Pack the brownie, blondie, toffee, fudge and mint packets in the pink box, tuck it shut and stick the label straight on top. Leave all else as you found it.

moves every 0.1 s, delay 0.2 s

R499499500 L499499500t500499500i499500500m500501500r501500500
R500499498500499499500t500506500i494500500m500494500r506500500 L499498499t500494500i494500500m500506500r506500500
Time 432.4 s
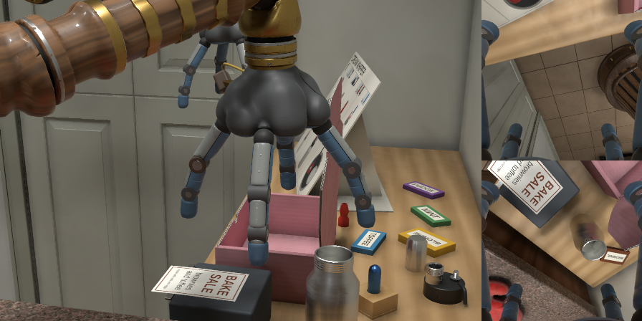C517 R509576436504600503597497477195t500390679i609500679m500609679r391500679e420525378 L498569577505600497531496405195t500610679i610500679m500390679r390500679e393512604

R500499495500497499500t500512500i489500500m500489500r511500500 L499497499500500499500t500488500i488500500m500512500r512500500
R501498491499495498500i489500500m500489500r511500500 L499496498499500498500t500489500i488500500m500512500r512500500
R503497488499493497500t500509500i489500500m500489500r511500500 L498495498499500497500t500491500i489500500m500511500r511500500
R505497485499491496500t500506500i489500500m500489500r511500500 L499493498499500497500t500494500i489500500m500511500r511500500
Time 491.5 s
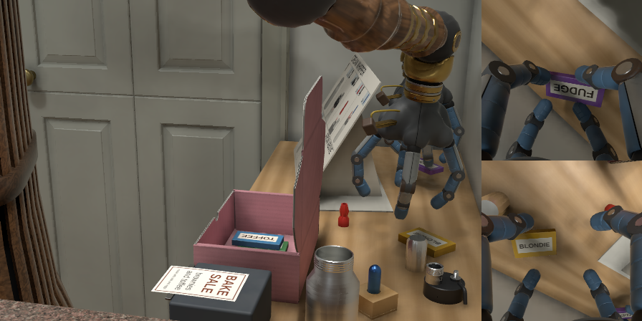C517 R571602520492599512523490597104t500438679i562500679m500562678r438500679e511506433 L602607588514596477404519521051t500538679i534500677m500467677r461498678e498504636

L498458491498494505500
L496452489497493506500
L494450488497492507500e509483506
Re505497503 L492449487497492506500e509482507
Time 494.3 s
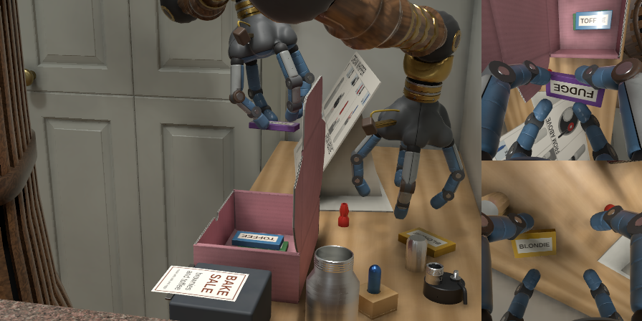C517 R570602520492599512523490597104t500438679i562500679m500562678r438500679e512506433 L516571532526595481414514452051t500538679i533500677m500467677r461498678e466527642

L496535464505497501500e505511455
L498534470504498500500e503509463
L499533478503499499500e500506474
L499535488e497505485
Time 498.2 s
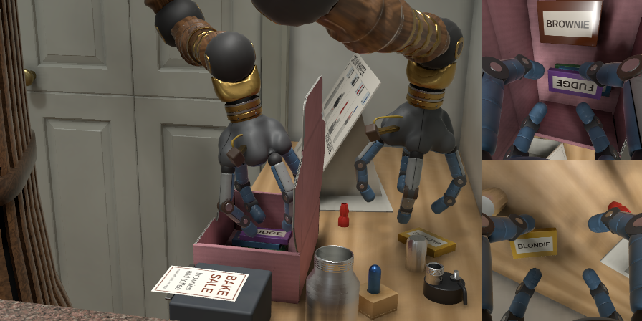C517 R573606521492599512523490597098t500441678i558500679m500559678r442500678e513507437 L513607509525597494416518448069t500545679i545500679m500455679r455500679e466536614

R504518504 L497469519492493502500t500488500i488500500m500512500r512500500e492499525
R501513502i501500500 L496484524490490503500t500498500i496500499m500504499r505500499e491495536
R499508501t500506500i493500500m500494500r506500500 L497493527488489504500t500496498i493500497m500507497r507500497e492490543
R499503499t500512500i487500500m500489500r512500500 L497495528488489504500t500499500i499500500m500501500r501500500e489490544
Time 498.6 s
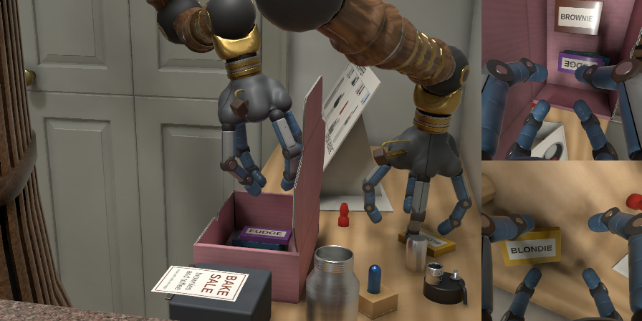C517 R577617523492599512523490597100t500440679i560500679m500559679r441500679e514509445 L513591513524596488420513442052t500536679i537500679m500464679r464500679e466535621

R500500498t500513500i487500500m500488500r513500500 L497495529488489504500t500495499i495500499m500505499r505500499e480493540
R500500498t500503499i496500499m500497499r504500499 L499493529488489504500i496500499m500504499r504500499e474495537
R500499498t500503499i494500498m500494499r506499498 L501492528488489504500t500500501i501500501m500500501r500500501e472494534
R500499498 L503492528488489505500t500500501i500500501m500500501r501500500e473493532
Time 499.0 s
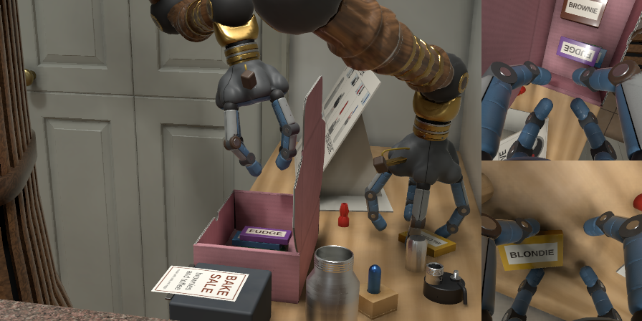C517 R577619523493599512523490597082t500450679i550500680m500551679r449501679e514510446 L512588525523594474431497428045t500533678i533500678m500468678r468500678e459532640

Rt500506499i494500499m500494499r507498499 L506492527488489504500t500498499i498500499m500503499r503500499
R500500499 L511492526488489504500t500501500i501500501m500499501r498500501
R500497499r505497499 L513492524488489504500t500501500r497500501
R499490499 L515493521489490504500
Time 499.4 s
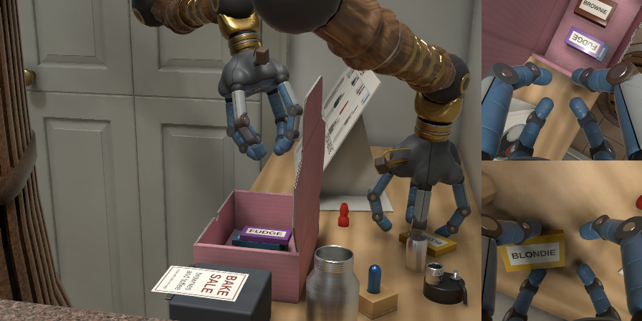C517 R578620522493599512523490597076t500450679i544500678m500545678r451502678e514510446 L513585537523589461445479419042t500531679i531500678m500470678r471500678e446529655

R497482498r505496499 L515494516491492503500
R493476496 L512495511494494502500m500499500
R491475494 L507497506496496501500
R491478494e500492487
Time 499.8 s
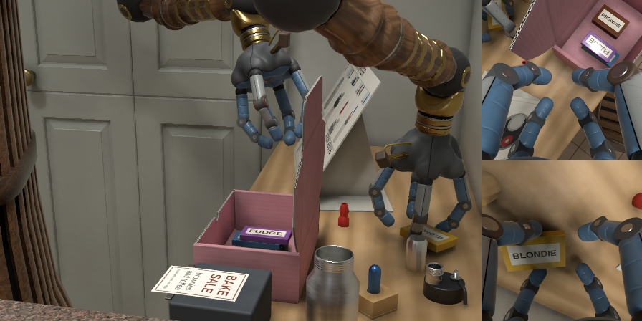C517 R577616522493599512523490597073t500452679i542500678m500544677r451502679e514509443 L520581545525583450459463417044t500532678i532500679m500469679r468500679e437527661

R493485496 L500499501
hold
hold
Rr506495498 L499500500
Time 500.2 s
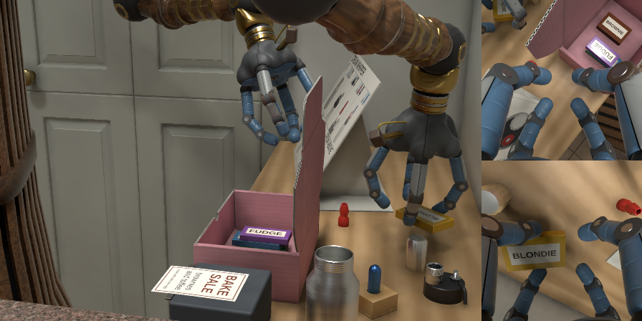C517 R574607519493599512523490597073t500452679i542500678m500544677r451502679e512506436 L522580547526582448462459417044t500532678i532500679m500468679r468500679e435527662

R499499500
hold
hold
L498499499
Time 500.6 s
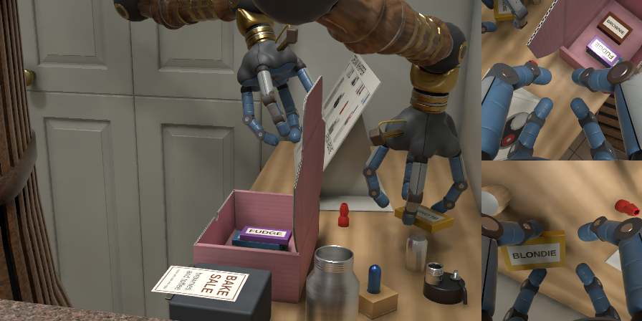C517 R574607520493599512523490597073t500452679i542500678m500544677r451502679e513506437 L523581547526582448462459417044t500532678i532500679m500468679r468500679e435527662

L498500498
L498500499
hold
hold
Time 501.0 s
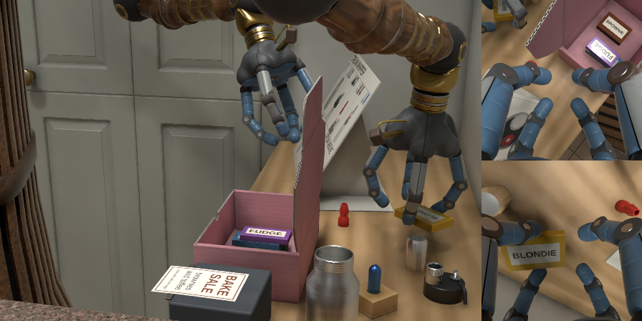C517 R574607519493599512523490597073t500451679i542500678m500544677r452502679e513506436 L522581547526582448462459417044t500532678i532500679m500468679r468500679e435527662

R501489501500502500500
R503478503501505500500
R505466505502508500500
R506458506502511501500e507489494
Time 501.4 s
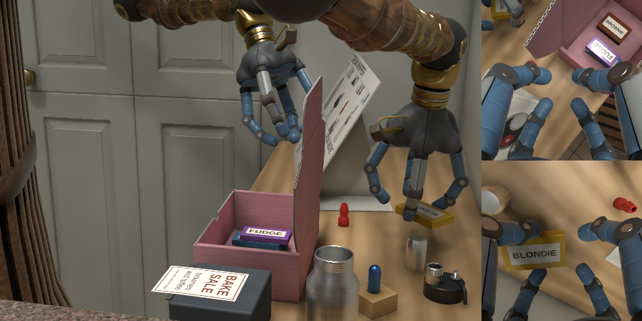C517 R575604520493599512525490596073t500451679i542500678m500544677r452502679e513506436 L522581547526582448462459417044t500532678i532500679m500468679r468500679e435527662

R508451507502513501500e508487494
R508448509503514501500e507488495
R507448510503516501500e507488497
R507450512503517500500e507490499
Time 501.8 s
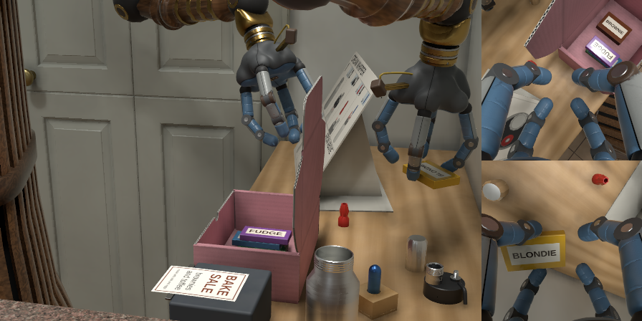C517 R578584523495598517542487590073t500451679i542500678m500544677r452502678e514502433 L522581547526582448462459417044t500532678i532500679m500468679r468500679e435527662

R506454514504517500500e506493501
R504459515504517500500e505495502
R502462517504517500500e505496504
R501465518504518499500e505497506
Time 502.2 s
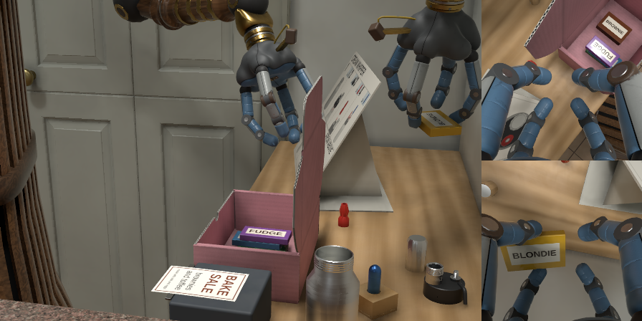C517 R581566528499598522561483577073t500451679i542500678m500544677r452502678e517498431 L522581547526582448462459417044t500532678i532500679m500468679r468500679e435527662

R501467519503518499500
R501468521503518500500
R500469523502518500500
R500470523501517501500
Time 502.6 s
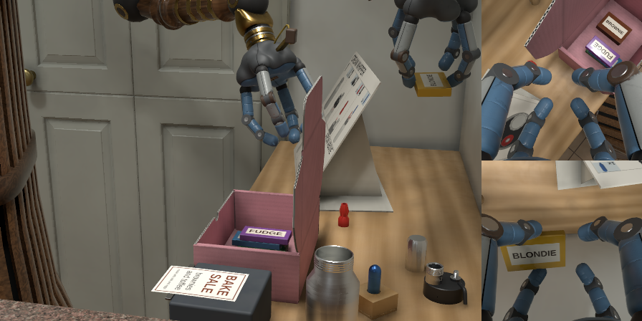C517 R583550536507596526580479557073t500451679i542500678m500544677r452502678e519496433 L522581547526582448462459417044t500532678i532500679m500468679r468500679e435527662

R499471522500516501500e517488520
R500474520499515502500
R500480516499512502500
R499487510499508501500
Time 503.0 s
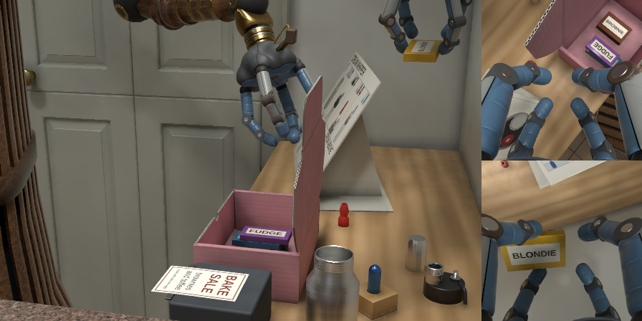C517 R584535547513596524593480530073t500451679i542500678m500544677r452502678e524493440 L522581547526582448462459417044t500532678i532500679m500468679r468500679e435527662

R499493504
hold
hold
hold
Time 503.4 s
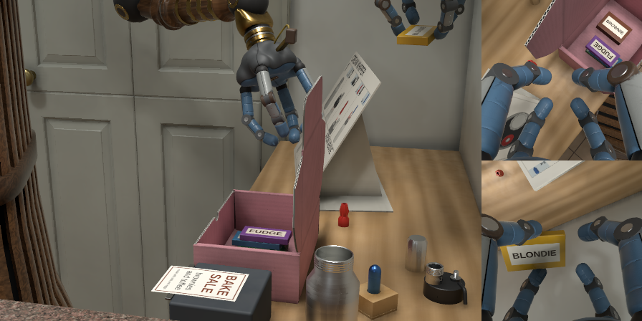C517 R584531551514597522596482521073t500451679i542500678m500544677r452502678e528490446 L522581547526582448462459417044t500532678i532500679m500468679r468500679e435527662

hold
R498499500 B494501496
B484504488
B473507479
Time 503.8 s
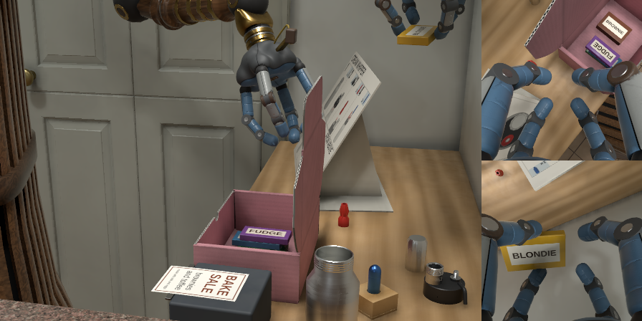C517 R584531550514597522596482521073t500451679i542500678m500544677r452502678e528490446 L522581547526582448462459417044t500532678i532500679m500468679r468500679e435527662

B463509471
B453511465
Rr505495499 B446513460
B442515456
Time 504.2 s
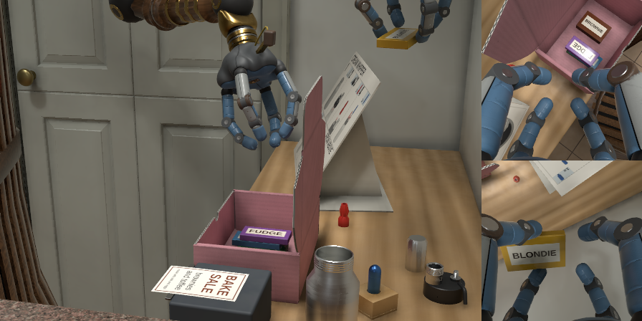C517 R571531539515597521597482514073t500451679i542500678m500544677r452502678e511490439 L509581540522582447456459420045t500532678i532500679m500468679r468500679e431527661

B439516453
B438517452
B439516453
B442515455
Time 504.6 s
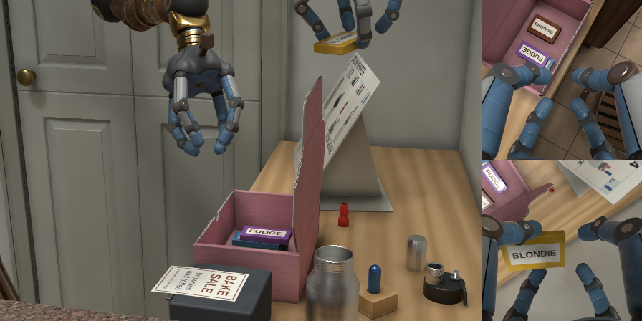C517 R543531519518597519598482501073t500451679i542500678m500544677r451502679e472490429 L482581528514582444445460427045t500532678i532500679m500468679r468500679e422527659

B448514459
B455512465
B463509472
B473506479
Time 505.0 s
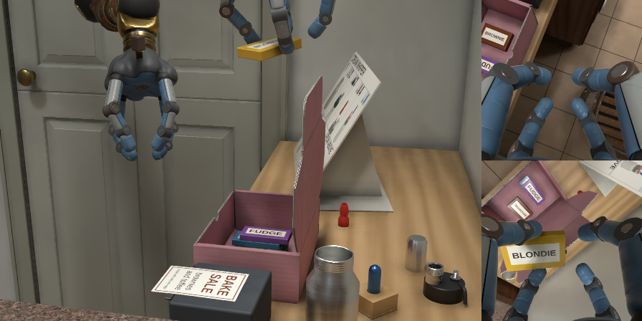C517 R514530505521597516597481488073t500451679i542500678m500544677r451502679e431490425 L455580522507582443436460434045t500532678i532500679m500468679r468500679e413527659

B484503487
hold
hold
hold
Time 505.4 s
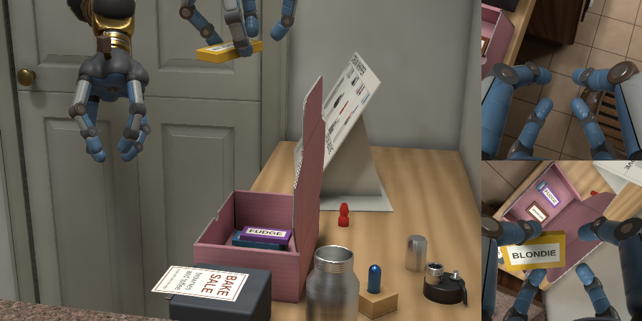C517 R502530500521597515597481482073t500451679i542500678m500544677r451502679e411490425 L444581520504582442433460438045t500532678i532500679m500468679r468500679e409527659

hold
hold
hold
hold
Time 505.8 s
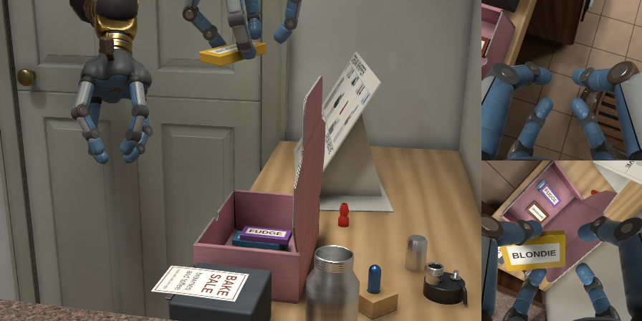C517 R503531499521597515597482482073t500451679i542500678m500544677r451502679e410490424 L445581520504582443433459438045t500532678i532500679m500468679r468500679e409527659

hold
hold
hold
R498500500 L499500500
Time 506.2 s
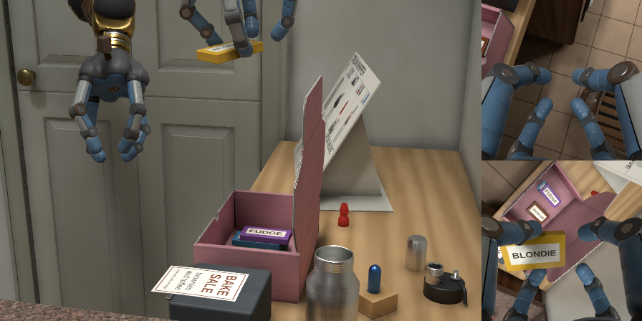C517 R502531500521597515597482482073t500451679i542500678m500544677r451502679e410490424 L444581520504582443433459438045t500532678i532500679m500468679r468500679e409527659

R498503500e501505501 L498504500e501505499
R498510500e502511501 L498511500e501512499
R499518500e501518501 L499518500e501518499
R499523500e500522502 L500523500e500521499
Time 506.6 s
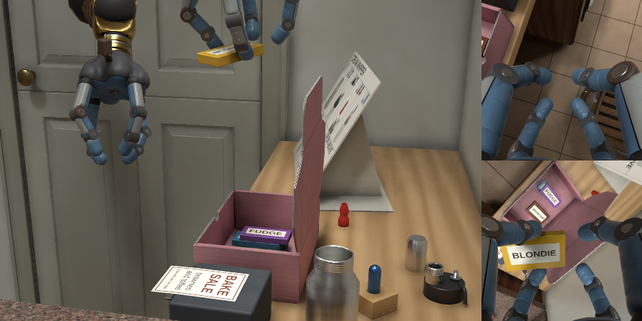C517 R502532499521597515597482482073t500451679i542500678m500544677r451502679e410491424 L444582520504582443433459438045t500532678i532500679m500468679r468500679e409528659

R499525500e500522502 L499525500e500521499
R499521500e501520501 L498522501e501520499
R498518500e502519501 L498518501e501520499
R498517501e502519501 L499517500e501521499
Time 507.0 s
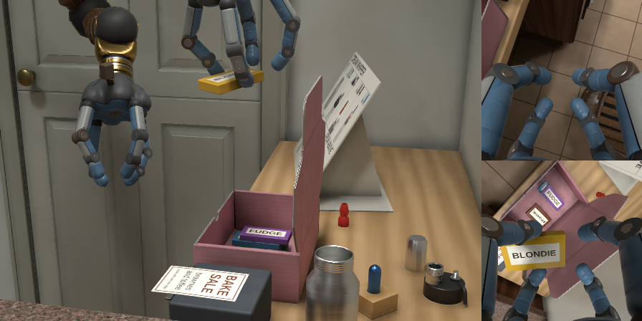C517 R503543499521597515597482482073t500451679i542500678m500544677r451502679e410500425 L444593520504582443433459438045t500532678i532500679m500468679r468500679e408536659

R498519500e501520501 L499519500e501521498
R499520500e501520501 L499521500e501520498
R499519500e501519501 L499520500e502520499
R499518500e502519501 L499519500e502520499
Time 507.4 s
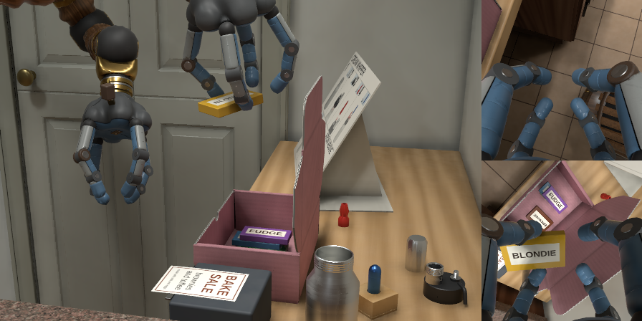C517 R502552499521597515597482482073t500451679i542500678m500544677r451502679e410509425 L444602520504582442433459438045t500532678i532500679m500468679r468500679e408545659

R499517500e502519501 L499517500e502520499
R499513500e503516500 L499512500e502520499
Re503509500 L499505500e502512499
L499501500
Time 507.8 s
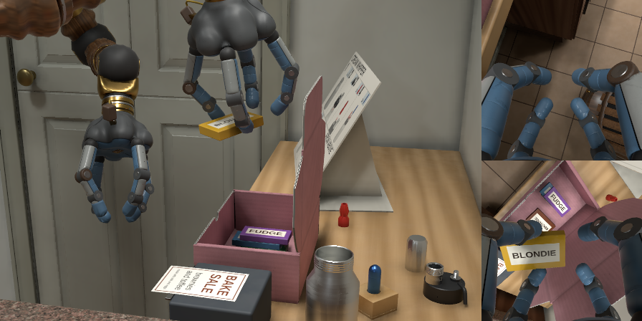C517 R502559499521597515597482482073t500451679i542500678m500544677r451502679e410518425 L444609520504582442433459438045t500532678i532500679m500468679r468500679e408554659

hold
hold
hold
R498503500499497499500
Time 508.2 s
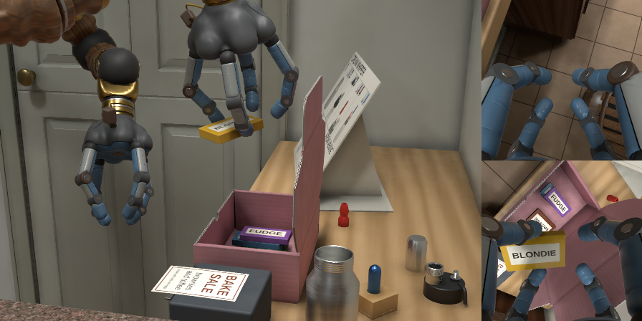C517 R502560499521597515597482482073t500451679i542500678m500544677r451502679e410520424 L444611520504582443433459438045t500532678i532500679m500468679r468500679e409557659

R496506500499493497500
R495509499498490496500
R494511499498486495500
R494513499498484494500
